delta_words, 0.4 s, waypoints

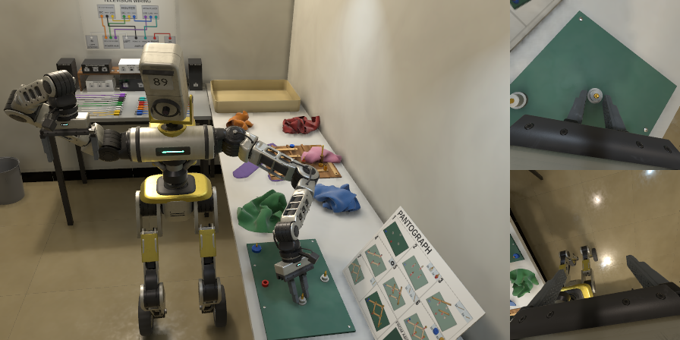R -481 577 1015, 0 100 0, -98 0 -17, 110. L 187 972 898, 26 89 -38, -83 0 -56, 30. Base. Camera 999, 2 51 86, 100 -5 0

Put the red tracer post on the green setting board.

L up 83 away 2 B500500500
